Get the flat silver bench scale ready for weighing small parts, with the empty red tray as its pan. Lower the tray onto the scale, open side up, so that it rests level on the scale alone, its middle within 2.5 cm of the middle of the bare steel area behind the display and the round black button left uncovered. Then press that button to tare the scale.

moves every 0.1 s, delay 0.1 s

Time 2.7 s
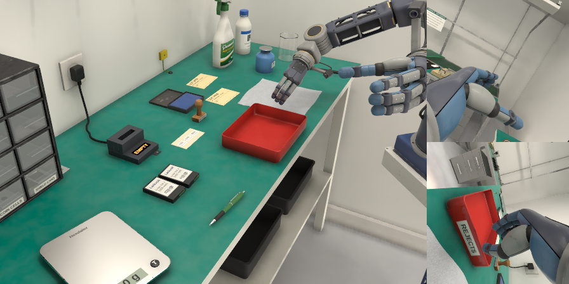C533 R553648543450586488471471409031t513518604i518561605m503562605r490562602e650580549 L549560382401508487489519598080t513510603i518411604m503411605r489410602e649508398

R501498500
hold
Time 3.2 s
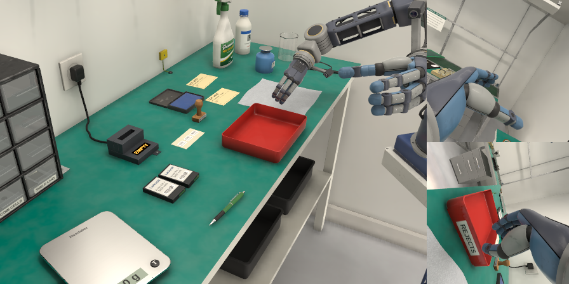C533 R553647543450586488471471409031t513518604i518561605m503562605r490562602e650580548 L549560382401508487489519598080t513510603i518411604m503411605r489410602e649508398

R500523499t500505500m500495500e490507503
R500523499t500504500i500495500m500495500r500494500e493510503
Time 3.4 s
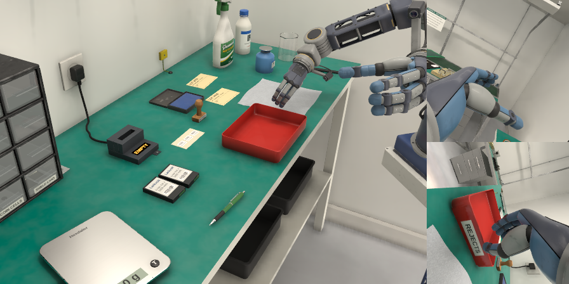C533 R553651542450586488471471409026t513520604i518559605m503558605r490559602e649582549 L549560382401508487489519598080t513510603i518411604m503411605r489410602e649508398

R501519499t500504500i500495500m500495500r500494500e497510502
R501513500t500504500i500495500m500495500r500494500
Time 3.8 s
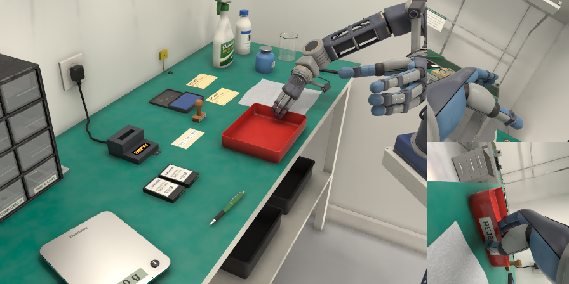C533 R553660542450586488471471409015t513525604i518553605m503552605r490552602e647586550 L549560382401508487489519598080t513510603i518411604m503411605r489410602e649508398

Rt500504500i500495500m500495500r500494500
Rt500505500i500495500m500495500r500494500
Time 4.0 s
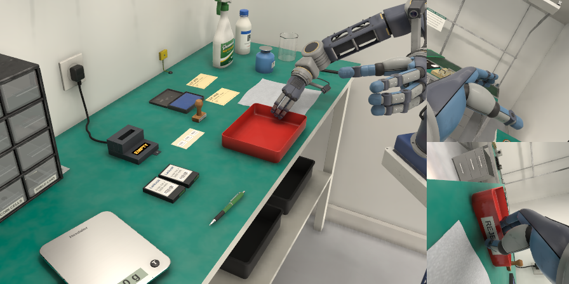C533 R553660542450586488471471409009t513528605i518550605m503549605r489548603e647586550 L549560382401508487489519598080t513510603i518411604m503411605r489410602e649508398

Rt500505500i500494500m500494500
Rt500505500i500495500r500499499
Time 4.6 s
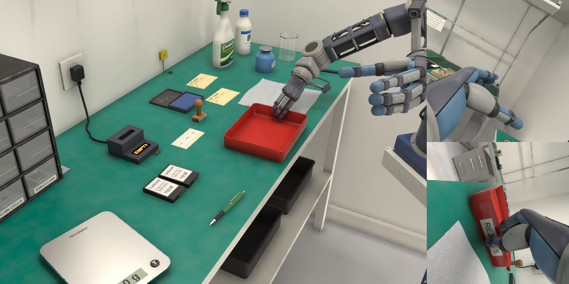C533 R553660542451586488471471409002t513529605i518544606m503543605r489543603e647586550 L549560382401508487489519598080t513510603i518411604m503411605r489410602e649508398

R500476500t502519493i500494497m500495498r501496498
R501467500
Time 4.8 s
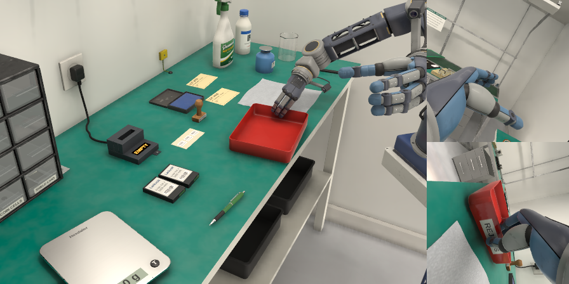C533 R553659542451586488471471409000t513531604i517542605m503544605r489545603e647584550 L549560382401508487489519598080t513510603i518411604m503411605r489410602e649508398

R501464499t502516494i499492497m501494498r501495497
R501470499e503480495
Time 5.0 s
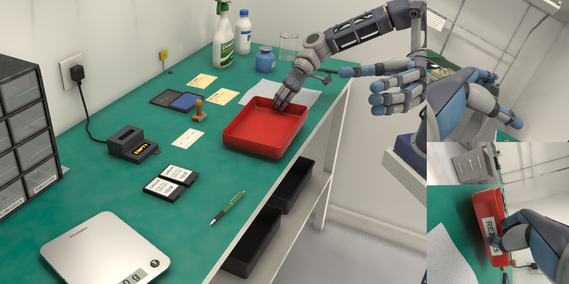C533 R553652543451586489471471409000t513532604i518544605m503543605r489544603e648580549 L549560382401508487489519598080t513510603i518411604m503411605r489410602e649508398

R501480499e501485496
R501490500r500497499
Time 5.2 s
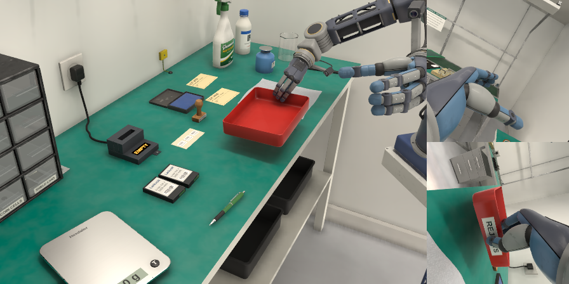C533 R553645542451586489471471409000t513532604i517544605m503543605r490543602e649575548 L549560382401508487489519598080t513510603i518411604m503411605r489410602e649508398

R501496500
hold
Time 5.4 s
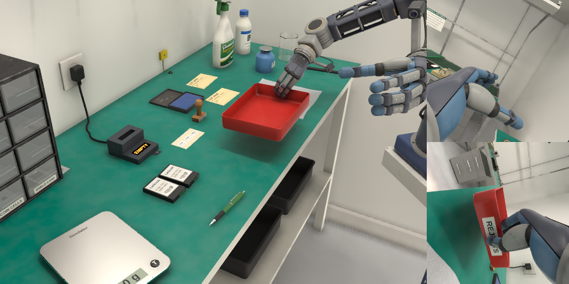C533 R553643542451586488471471409000t513532604i517544605m503543605r490543602e649574547 L549560382401508487489519598080t513510603i518411604m503411605r489410602e649508398

hold
Rr501495498
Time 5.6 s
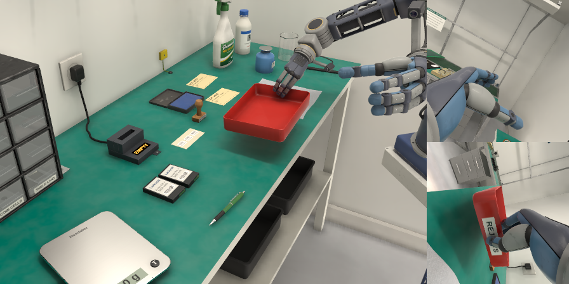C533 R553643542451586488471471409000t513532604i517544605m504543605r489544603e649574547 L549560382401508487489519598080t513510603i518411604m503411605r489410602e649508398

R501499499499500501500e506511502
Re510521504
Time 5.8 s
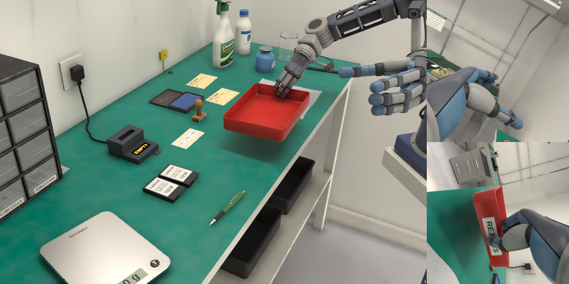C533 R553643542451586488471471409000t513532604i517544605m504543605r489544603e649574547 L549560382401508487489519598080t513510603i518411604m503411605r489410602e649508398

Re510524504
R500498499e510524503
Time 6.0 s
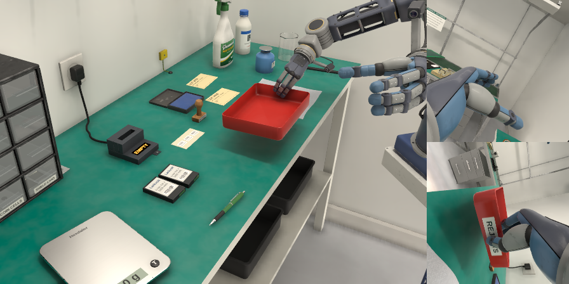C533 R553643542450586488471470409000t513532604i517544605m504543605r489543603e651578548 L549560382401508487489519598080t513510603i518411604m503411605r489410602e649508398

R500493495500503501500e514516500
R499486488500507503500e518501496
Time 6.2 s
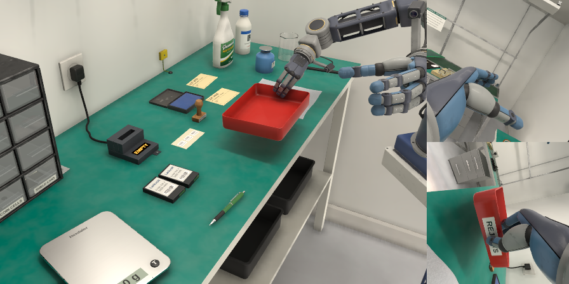C533 R553643542450586488471471409000t513532604i517544605m504543605r489543603e653583548 L549560382401508487489519598080t513510603i518411604m503411605r489410602e649508398

R498478480499512504500e522488492
R497472473499515505500e523480489
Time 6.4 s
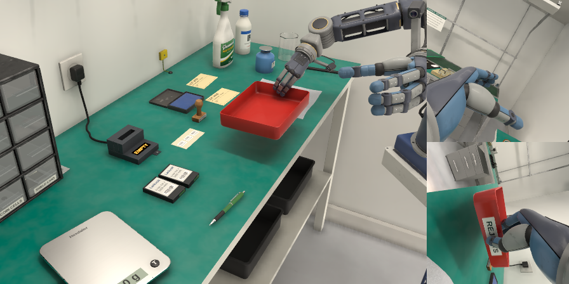C533 R552640540448585491467470410000t513532604i517544605m504543605r489543603e657583548 L549560382401508487489519598080t513510603i518411604m503411605r489410602e649508398

R496467470500516504500e520472487
R496466468500517503500
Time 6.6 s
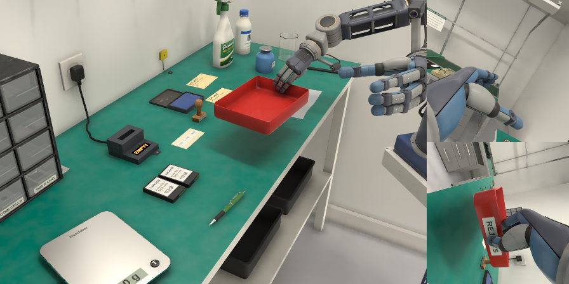C533 R551634534445583497458469415000t513532604i517544605m504543605r489543603e662579545 L549560382401508487489519598080t513510603i518411604m503411605r489410602e649508398

R495465467499518502500
R494465467499518501500
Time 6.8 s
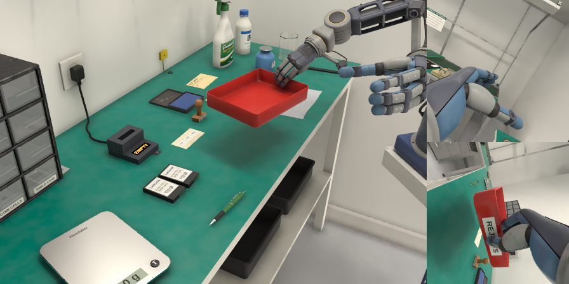C533 R550627528443582504448468421000t513532604i517544605m504543605r489543603e665571542 L549560382401508487489519598080t513510603i518411604m503411605r489410602e649508398

R492466466500518501500
R492466465500518501500
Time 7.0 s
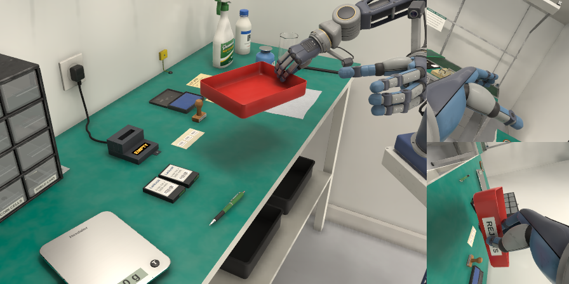C533 R548619521444582512438468429000t513532604i517544605m504543605r489543603e665560538 L549560382401508487489519598080t513510603i518411604m503411605r489410602e649508398

R491466463499518501500
R489467462499518501500
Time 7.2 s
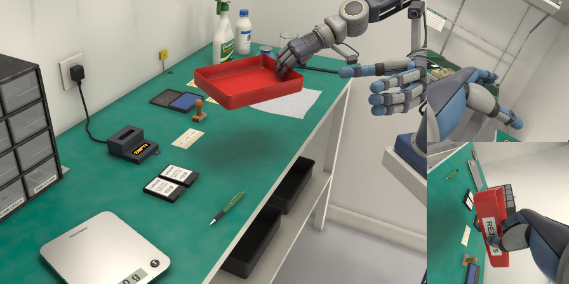C533 R547612513446582519429468438000t513532604i517544605m504543605r489543603e662548531 L549560382401508487489519598080t513510603i518411604m503411605r489410602e649508398

R487468461500517501500
R485470459500516501500
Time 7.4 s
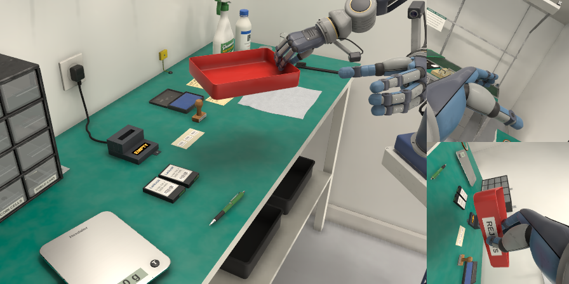C533 R544605505450582526421468449000t513532604i517544605m504543605r489543603e657534521 L549560382401508487489519598080t513510603i518411604m503411605r489410602e649508398

R483473458500515501500t501516494m500494496e468454433
R480477457500514501500e468464431
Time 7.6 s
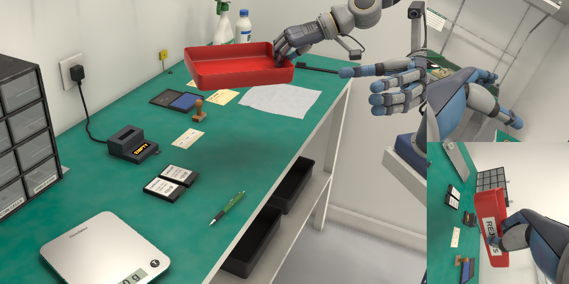C533 R541599496453582532415468459000t513532604i517544605m504543605r489543603e650522507 L549560382401508487489519598080t513510603i518411604m503411605r489410602e649508398

R477485457500510500500e466475436
R474491457500507500500e464483441
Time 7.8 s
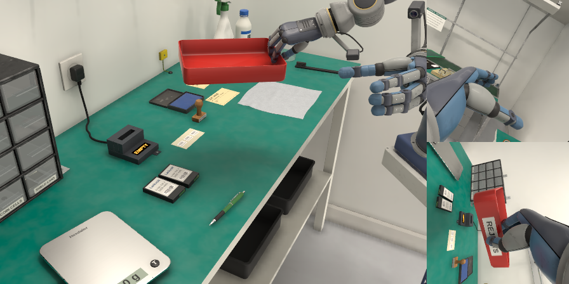C533 R536594487457582537411468468000t513532604i517544605m503543605r489543603e643514492 L549560382401508487489519598080t513510603i518411604m503411605r489410602e649508398

R471498458e462489439
R469504461500500502500e462496426
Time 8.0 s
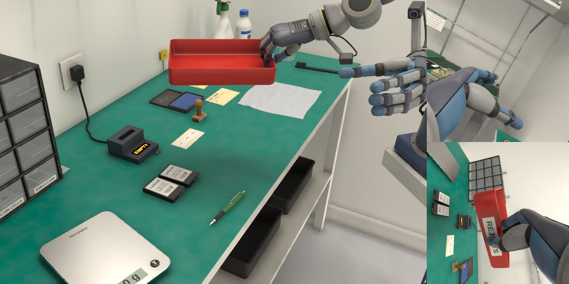C533 R531592478460582540409469473000t513532604i517544605m503543605r489543603e635510478 L549560382401508487489519598080t513510603i518411604m503411605r489410602e649508398

R470509466500497502500e464504424
R472512470500495501500i500493497m501495497e466510441
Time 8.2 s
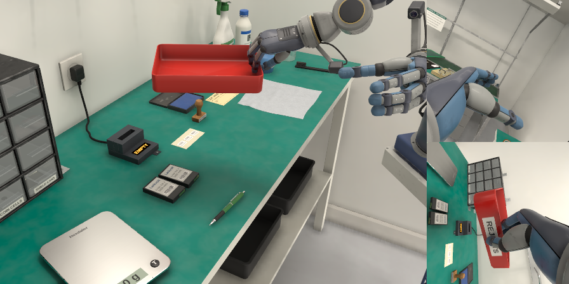C533 R523594469459582540409468474000t513532604i517544605m503543605r489543603e627508462 L549560382401508487489519598080t513510603i518411604m503411605r489410602e649508398

R472518474499494500500e463513461
R470522473499492501500e460515472
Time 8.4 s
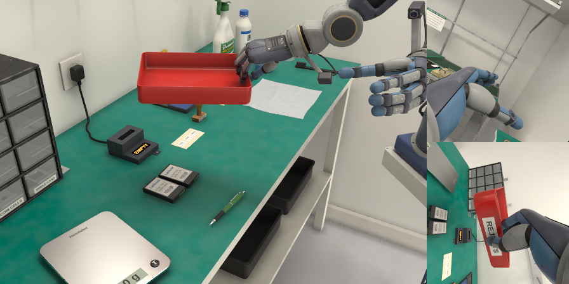C533 R517596462458582539410468470000t513532604i517544605m503543605r489543603e619510448 L549560382401508487489519598080t513510603i518411604m503411605r489410602e649508398

R469526473500490501500e458518479
R468528474500489501500
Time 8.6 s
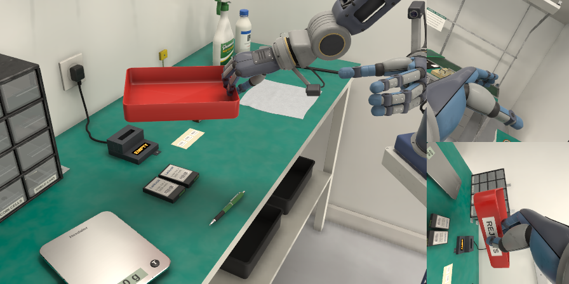C533 R510601456456582536412468465000t513532604i517544605m503543605r489543603e611514441 L549560382401508487489519598080t513510603i518411604m503411605r489410602e649508398

R468529476499488501500
R469530478499488501500
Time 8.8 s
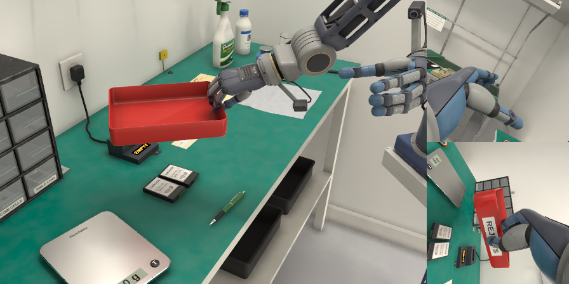C533 R503608450453582533415468458000t513532604i517544605m503543605r489543603e601518437 L549560382401508487489519598080t513510603i518411604m503411605r489410602e649508398

R469530479500487501500
R469531479500486501500
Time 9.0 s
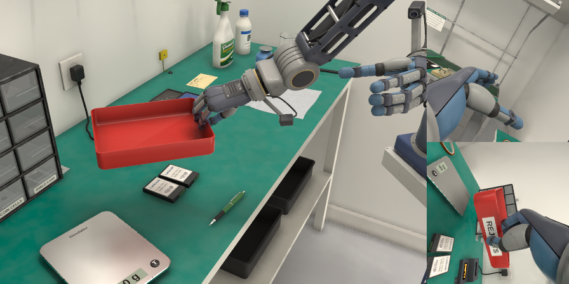C533 R495615445450582528419468451000t513532604i517544605m503543605r489543603e592524436 L549560382401508487489519598080t513510603i518411604m503411605r489410602e649508398

R469532480499486501500
R469532481499486501500
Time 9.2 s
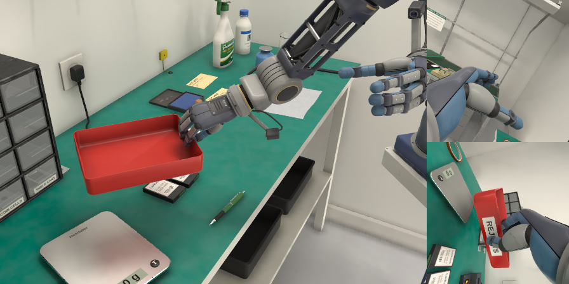C533 R488623440448582523425468442000t513532604i517544605m503543605r489543603e583530435 L549560382401508487489519598080t513510603i518411604m503411605r489410602e649508398

R469532482500486501500
R469532481500485501500
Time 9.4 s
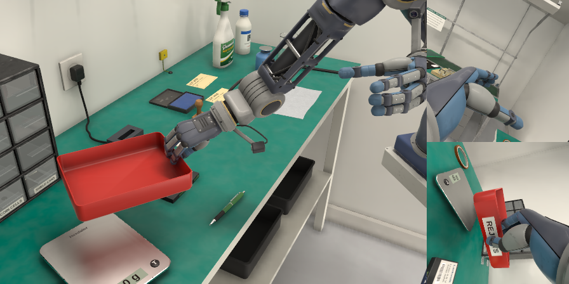C533 R481630436446582517431468435000t513532604i517544605m503543605r489543603e574537436 L549560382401508487489519598080t513510603i518411604m503411605r489410602e649508398

R471530483500486501500
R474526486500488501500
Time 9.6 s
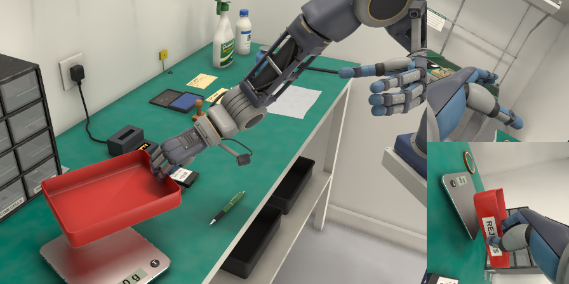C533 R474638431444582511439468428000t513532604i517544605m503543605r489543603e567545438 L549560382401508487489519598080t513510603i518411604m503411605r489410602e649508398

R480520489500491501500
R487513492500493501500
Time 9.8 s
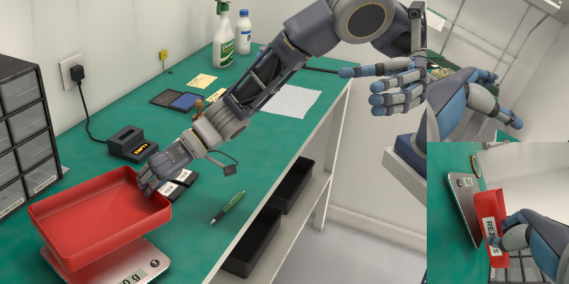C533 R468644428443582506446468422000t513532604i517544605m503543605r489543603e561553439 L549560382401508487489519598080t513510603i518411604m503411605r489410602e649508398

R493506495
R498501498499499501500
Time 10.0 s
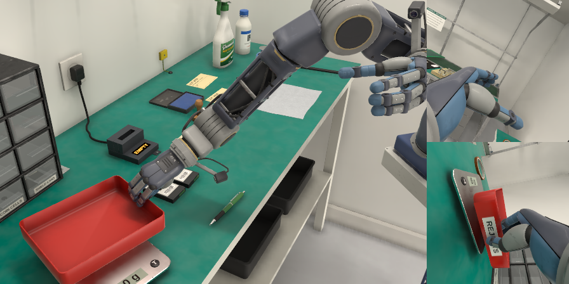C533 R465648426443582503450468419000t513532604i517544605m503543605r489543603e558557441 L549560382401508487489519598080t513510603i518411604m503411605r489410602e649508398

Rt500516494i500494498r501495497
hold
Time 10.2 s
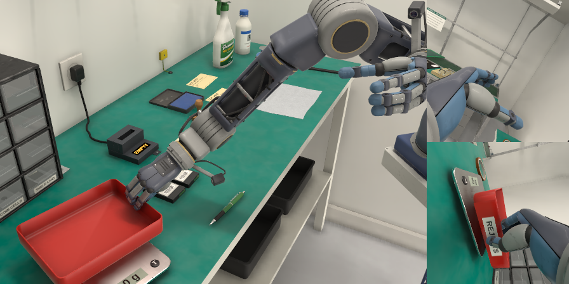C533 R464649425443582502451468419000t513532604i517544605m503543605r489543603e557558441 L549560382401508487489519598080t513510603i518411604m503411605r489410602e649508398

hold
R501505500500499500500r500497498
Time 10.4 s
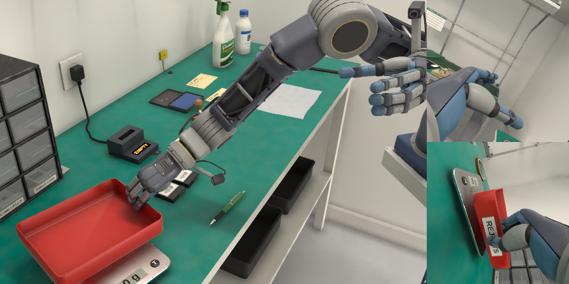C533 R464649425443582502451468419000t513532604i517544605m503543605r490542602e557558441 L549560382401508487489519598080t513510603i518411604m503411605r489410602e649508398

R501512500
R502513500500499500500
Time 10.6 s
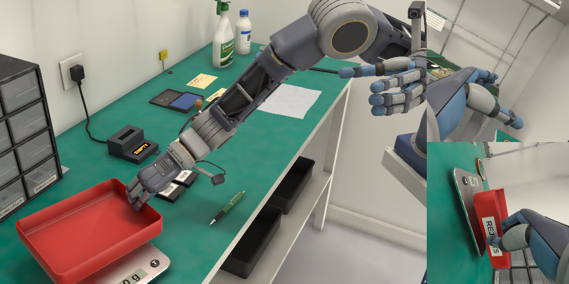C533 R464649425443582502451468419000t513532604i517544605m503543605r489542602e557559441 L549560382401508487489519598080t513510603i518411604m503411605r489410602e649508398

R502510500
R501508500
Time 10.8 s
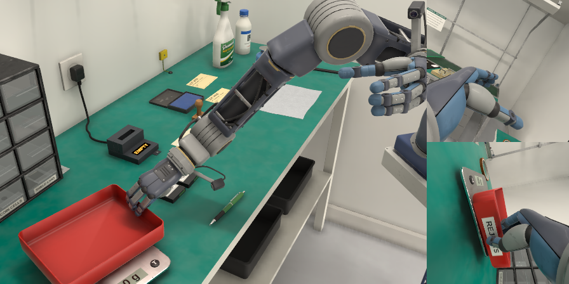C533 R464653425443582502452468418000t513532604i517544605m503543605r489543602e556561441 L549560382401508487489519598080t513510603i518411604m503411605r489410602e649508398

R501507500
hold
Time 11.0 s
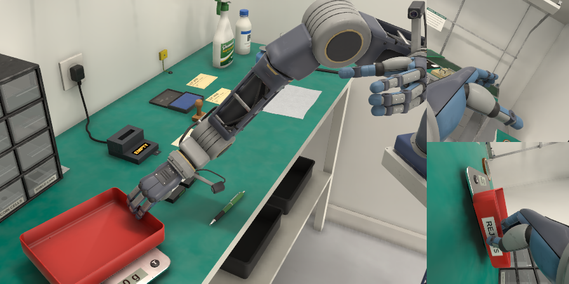C533 R464655425443582502452469418000t513532604i517544605m503543605r489543602e555563441 L549560382401508487489519598080t513510603i518411604m503411605r489410602e649508398

hold
R501499500
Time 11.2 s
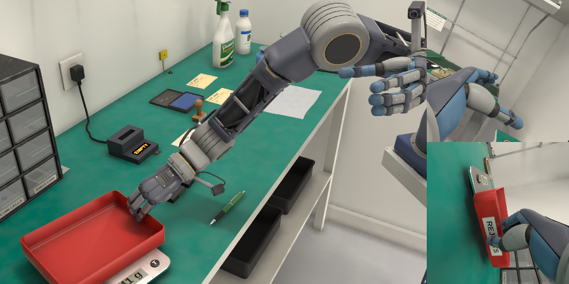C533 R464656425443582502452468418000t513532604i517544605m503543605r489543602e555564441 L549560382401508487489519598080t513510603i518411604m503411605r489410602e649508398

hold
Rt500512496i500495498m501495498r501497499
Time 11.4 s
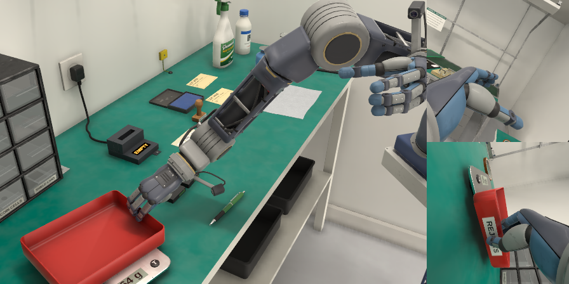C533 R464656425443582502452468418000t513532604i517544605m503543605r489543602e555564441 L549560382401508487489519598080t513510603i518411604m503411605r489410602e649508398

Rt500504499i500498500m500498500r500499500
R501498500t500499500i500501500m500501500r500501500
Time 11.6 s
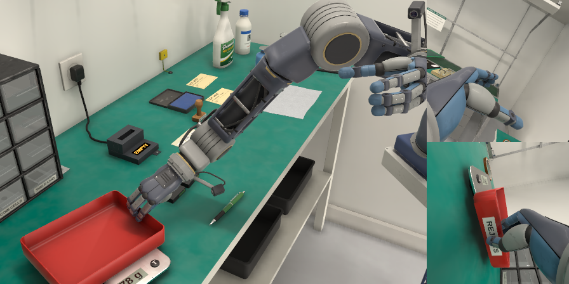C533 R464656425443582501452468418000t513532604i517544605m503543605r489543602e555564441 L549560382401508487489519598080t513510603i518411604m503411605r489410602e649508398

R501497500t500497500i500503500m500503500r500504500e500501497
R501497500t500496499i500507500m500506499r499506500e501500497
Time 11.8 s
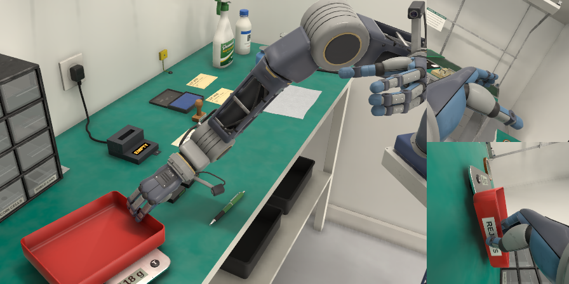C533 R464656425443582501452468418001t513531605i518545606m503544605r489544603e555564441 L549560382401508487489519598080t513510603i518411604m503411605r489410602e649508398

R501497501t500485500i500517500m500515500r500514500e500500499
R501495501t500488500i500514500r501511499
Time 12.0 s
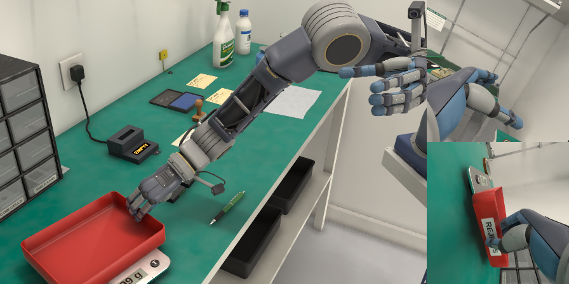C533 R464656425443582501452468418006t513529604i518548606m503546605r488547602e555564440 L549560382401508487489519598080t513510603i518411604m503411605r489410602e649508398

R501487500t500492500i500508499m500510500r501509499
R502478498t500498500r501505500
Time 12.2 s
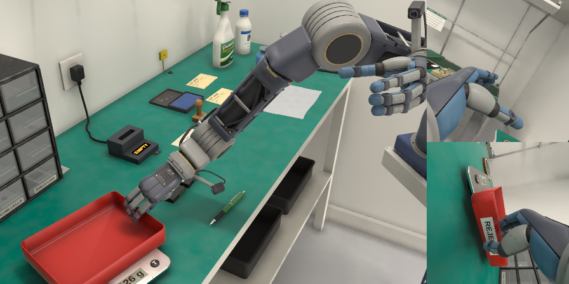C533 R464655425443582501452468418026t513519605i518559606m503557605r489556602e555563440 L549560382401508487489519598080t513510603i518411604m503411605r489410602e649508398

R506475486
R511477472
